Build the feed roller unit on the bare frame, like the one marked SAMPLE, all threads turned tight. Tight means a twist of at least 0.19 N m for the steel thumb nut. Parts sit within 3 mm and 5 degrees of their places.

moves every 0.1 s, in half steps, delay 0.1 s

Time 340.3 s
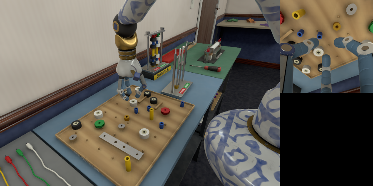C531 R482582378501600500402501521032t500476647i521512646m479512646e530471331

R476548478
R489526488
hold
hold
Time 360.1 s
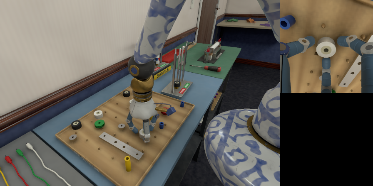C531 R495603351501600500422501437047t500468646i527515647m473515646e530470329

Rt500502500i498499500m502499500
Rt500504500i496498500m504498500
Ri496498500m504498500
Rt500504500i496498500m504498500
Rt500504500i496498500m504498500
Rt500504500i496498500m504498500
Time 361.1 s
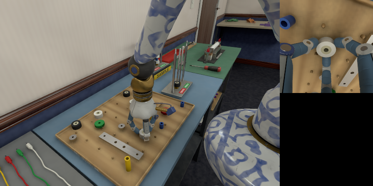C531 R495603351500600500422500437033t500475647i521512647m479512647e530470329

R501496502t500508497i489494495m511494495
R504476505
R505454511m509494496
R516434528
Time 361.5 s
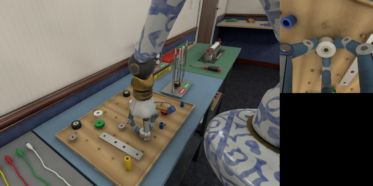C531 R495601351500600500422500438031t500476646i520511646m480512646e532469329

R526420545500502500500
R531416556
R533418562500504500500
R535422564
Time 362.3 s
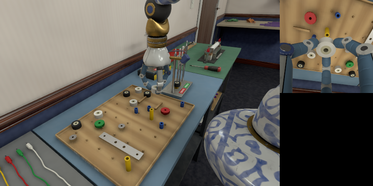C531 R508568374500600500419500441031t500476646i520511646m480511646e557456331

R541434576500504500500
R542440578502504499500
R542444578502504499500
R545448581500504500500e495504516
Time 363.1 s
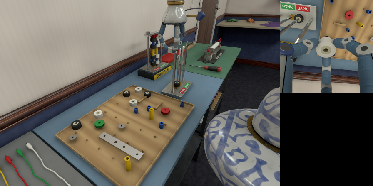C531 R528543408500600500416500446031t500476646i520511646m480511646e561456338

R550486592500504500500
R550496592502504499500
R550506588502504499500
R539514570
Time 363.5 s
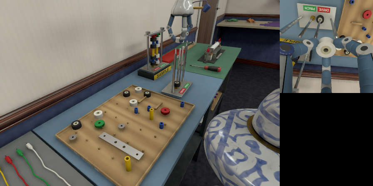C531 R540539428500600499415500448031t500476646i520511646m480511646e558461350

R527516550
R513510525
hold
hold
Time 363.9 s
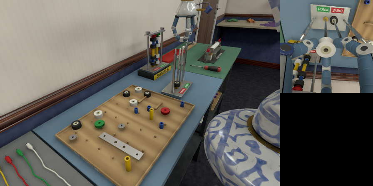C531 R546542439500600499414500449031t500476646i520511646m480511646e557466359

hold
R499516498
R498532497
R498532497
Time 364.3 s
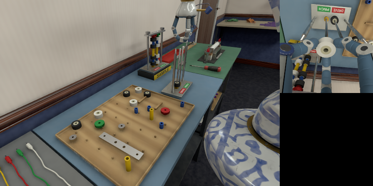C531 R546543439500600500414500449031t500476646i520511646m480511646e557466359

R500526500
R502534499
R499548498
R499570498e483516515
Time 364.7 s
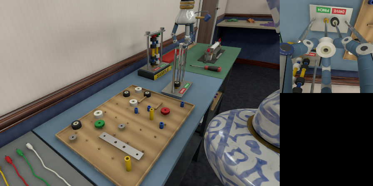C531 R546551439500600500414500449031t500476646i520511646m480511646e556467360

R500584500t500508497i490496496e480522520
R498574501e484520519
R499554498e491516514
R499528498
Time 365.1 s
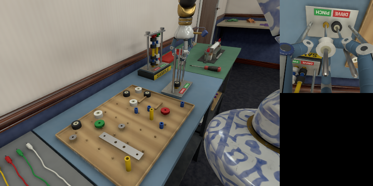C531 R546567439501600500414500449031t500476646i520511646m480511646e552471364

hold
hold
Rt500506497i492497497m507496497
Rt500502499i497499499m502499499
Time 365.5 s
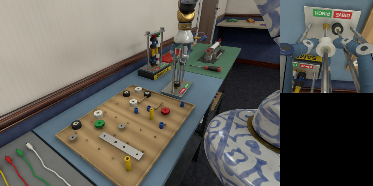C531 R546570439501600500414501449031t500476646i520511646m480511646e552472365

R499496498t500499500i501500500m499500500
R500492500t500499500i501501500m499501500
R500472500t500499500i502501500m499501500
R500448500t500498500i502501500m498501500
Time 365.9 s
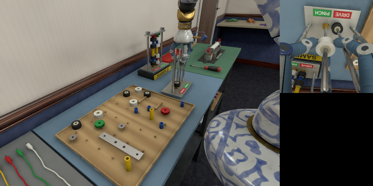C531 R546569439501600500414500449034t500473646i521512646m478512646e552472365

R500422500t500498500i502501500m498501500
R500406497i503502500m497502500
R497406480500504500500
R495416456500508500500
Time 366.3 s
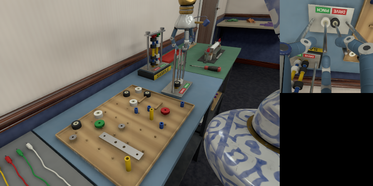C531 R546551438500600501414501449040t500471646i524513646m476513646e555467361

R492440429498516501500
R489466407497524500500t500499500i501501500
R486498396499526498500
R486524396499526498500
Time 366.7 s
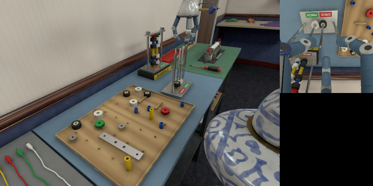C531 R543540422500600501408500462042t500471646i525515646m475514646e561459346

R487548408497526500500
R489568421497526500500
R491584434497526500500
R494592445500526500500e479502495
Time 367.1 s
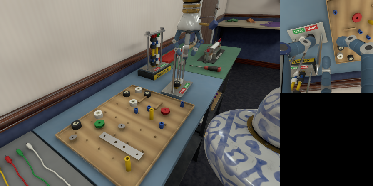C531 R541550405500600500402500478043t500470646i526515646m475514646e567454335

R494598458500526500500e463510507
R495600466500526500500
R498602477500526500500
R499598486500524500500
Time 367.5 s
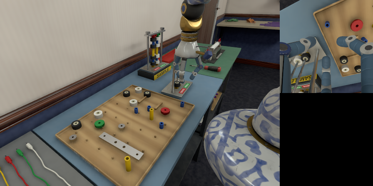C531 R539574394500600500400500500043t500470646i526515646m475514646e561456336

R500580493500516500500
R499556496
R500530497500502503500
hold
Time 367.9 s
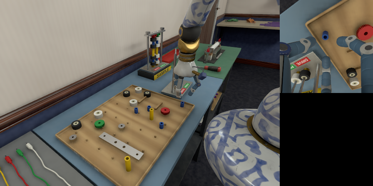C531 R539590392501600500401501510043t500470646i526515646m475514646e550462344

hold
hold
R503524500t500502500i498499500m502499500
R504548502t500504500i496498500m504498500
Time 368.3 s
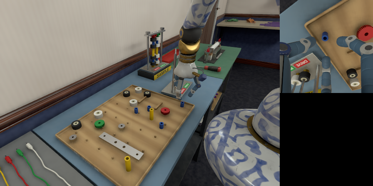C531 R539590392500600500401500510043t500470646i526515646m475514646e550462345

R501556502t500504500i496498500
R500548500t500504500i496498500m504498500
R502530499t500501500i499499500m501500500
Rt500504499i495497498m505497498
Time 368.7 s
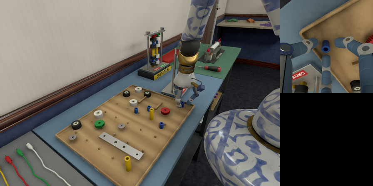C531 R539602393500600500401500510033t500475646i521513646m479512646e546467353

Rt500500501i500499500m501500500
Rt500503499i496498499m504498499
Rt500501500i500500501m500500501
Rt500504500i497499501m502499501
Ri498499501m502499501
Rt500504500i496498500m503498500
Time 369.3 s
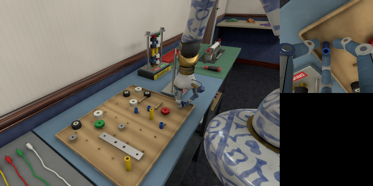C531 R539603393500600500401500510026t500478646i519511646m482511646e546468354

Rt500504500i496497500m504498500
Rt500504500i496497500m504498500
Rt500504500i496497500m504498500
Rt500504500i495498500m504497500
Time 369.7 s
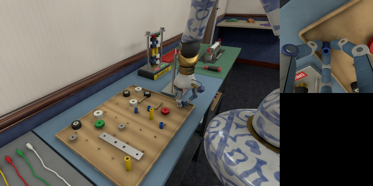C531 R539603393500600500401500510017t500484646i514508647m486508647e546468354

Rt500504500i495498500m504497500
Rt500502499i496498498m503498498
Rt500505497i493495495m507496495
Rt500508495i489493492m511494492
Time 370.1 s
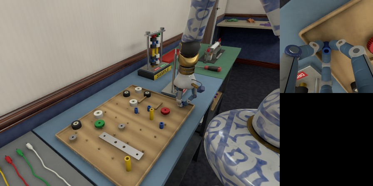C531 R539603393500600500401500510012t500486647i512507648m488507647e546468354

R500496500i490494494m511494494
R500476500m510495495
R501450502500498500500
R501422504500490500500t500507497
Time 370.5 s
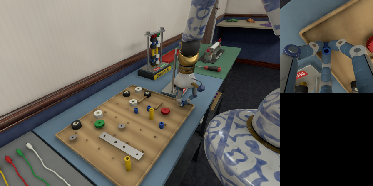C531 R539601393500600500401500510010t500486646i512506646m489506646e547467353

R499402508502484499500e539458439
R501394514500480497500e545462442
R500394520499478498500e551468455
R501394529500478500500
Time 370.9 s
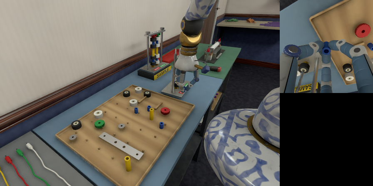C531 R539581394500600501400500500010t500486646i512506646m489506646e555458341

R502396536500478500500
R500400544499478498500
R500406554499478498500
R501414566500478500500
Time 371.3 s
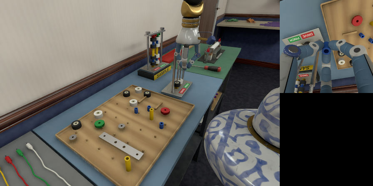C531 R540558402500600500401500484010t500486646i512506646m489506646e565454336

R502426580500478500500
R501446593500478500500
R501468596500480500500
R502490583500486500500m509496495
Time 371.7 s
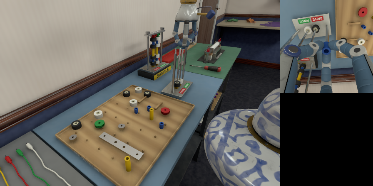C531 R540543415500600500405500470010t500486646i512506646m489506646e562457342

R502506560
R501508532
hold
hold
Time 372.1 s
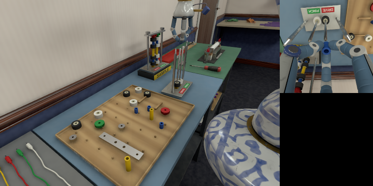C531 R541542431500600499408500462010t500486646i512506646m489506646e557463353

hold
R500516500
R499532498
R499532498
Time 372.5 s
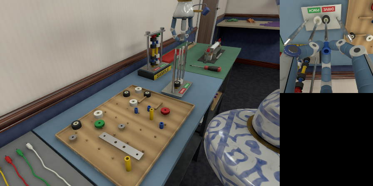C531 R541542431500600500408500462010t500486646i512506646m489506646e556463353

R500528500
R500534500
R500550500e484510509
R499570498i490493494m509497496e479516515
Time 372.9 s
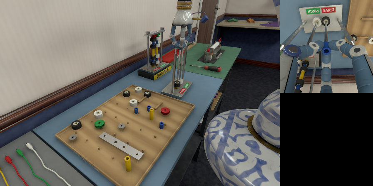C531 R541550431500600500408500462010t500486646i512506646m489506646e555464354

R497584500e478522521
R500574500
R499554498
R499528498
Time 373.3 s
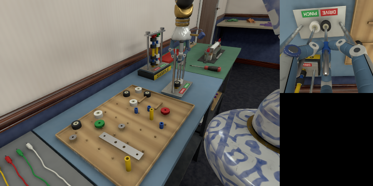C531 R541565431500600500408500462010t500486646i512506646m489507646e551468359

hold
R499500498
hold
Rt500506497i492496496m507497497
Rt500502499i497499499m502499499
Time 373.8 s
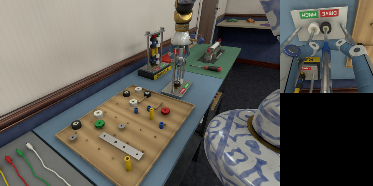C531 R541570431500600500408500462011t500486646i512505646m489507646e550469360

R500498500t500499500i501500500m499500500
R500496500t500499500i501501500m499501500
R500492500t500498500i502501500m499501500
R500476500t500498500i502501500m498502500
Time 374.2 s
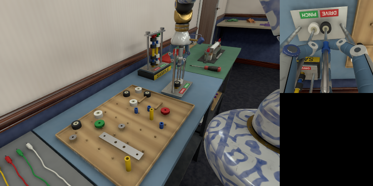C531 R541570431500600500408500462013t500484646i513506647m487507646e550469360

R500454500t500495500i505503500m496503500
R500428500t500496500m496503500
R499410498i503503500m496502500
R491402492500498500500
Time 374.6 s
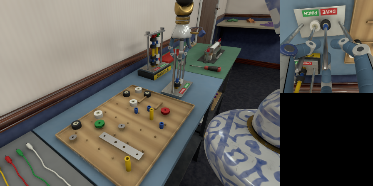C531 R541560431500600500408500462022t500480646i517509646m484509646e553466356

R483410480500494500500i501501500
R464436457499484498500
R445464436499476498500
R437494425500472500500
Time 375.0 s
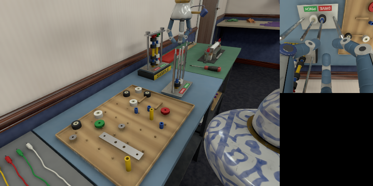C531 R536542426500600501410500457026t500479646i518510646m482510646e557461349

R438518426500470500500
R441538429498470501500e491494472
R443550433497472500500
R445560436498472501500
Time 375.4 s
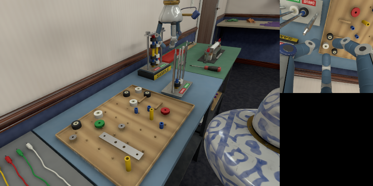C531 R524543412500600501420501440026t500479646i518510646m482511646e557458340

R450568442500472500500
R457574448500472500500
R459578451498470501500
R462582456498470501500
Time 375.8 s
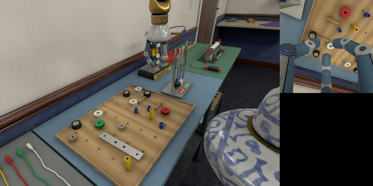C531 R511560398501600500436501423026t500479646i519510646m482511646e553459339

R468586459500472500500
R472590466501472502500
R478588474500474503500
R487570485
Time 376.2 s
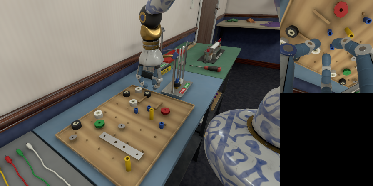C531 R504576390501600500452501412026t500479646i519510646m482511646e544464341

R495550494500496500500
R500526497
R500508500
hold
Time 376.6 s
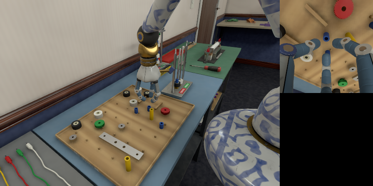C531 R502590387501600500461500408026t500479646i519510646m482511646e538468345

hold
hold
R498524501e485512503
R497548500e472524513
R498558501e471528519
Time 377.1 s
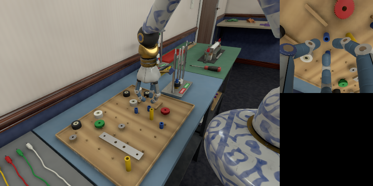C531 R502592387500600500461500408026t500479646i519510646m482511646e537469345

R500550500501500502500e479526518
R500530500e488516511
hold
hold
